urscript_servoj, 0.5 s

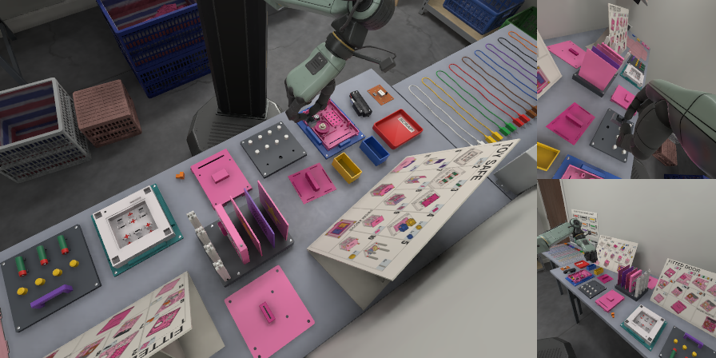R joints -52 17 88 -40 -111 92, 478 299 183, 1 -1 -100, 59 -80 2, 2, tips 23 40 129, 25 69 131, 8 54 76, -14 52 68. Torso joints 819. Base. Camera 956 258 770, -45 -4 -89, -12 99 1
servoj([-0.9032, 0.2996, 1.5398, -0.6905, -1.9452, 1.6126])
rq_move(250)
set_thumb([0.023, 0.040, 0.129])
set_index([0.025, 0.069, 0.131])
set_middle([0.008, 0.054, 0.076])
set_ring([-0.014, 0.052, 0.068])
set_torso([0.819])
set_base([0.000, 0.000, 0.0000])

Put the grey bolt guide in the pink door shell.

servoj([-1.0773, 0.2020, 1.4348, -0.6116, -1.9111, 1.9082])
rq_move(255)
set_thumb([0.024, 0.047, 0.126])
set_index([0.026, 0.062, 0.128])
set_middle([0.008, 0.053, 0.077])
set_base([0.000, 0.000, -0.0003])
